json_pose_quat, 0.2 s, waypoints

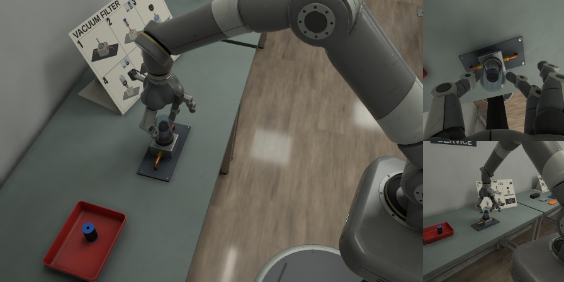R 700 -2 124, 0 -1 -100, -10 -99 1, 53, tips 0 -39 176, 30 99 174, 0 37 178, -30 98 174. Camera 277 574 936, 26 -57 -78, -88 -48 5
{"arm": {"position": [0.700, -0.002, 0.124], "rotation": [0.003, 0.999, -0.052, 0.001], "gripper": 0.053, "thumb": [0.000, -0.039, 0.176], "index": [0.030, 0.099, 0.174], "middle": [0.000, 0.037, 0.178], "ring": [-0.030, 0.098, 0.174]}}

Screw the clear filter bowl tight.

{"arm": {"position": [0.701, -0.001, 0.124], "rotation": [0.001, 0.931, 0.364, 0.001], "index": [0.030, 0.119, 0.161], "ring": [-0.030, 0.119, 0.162]}}
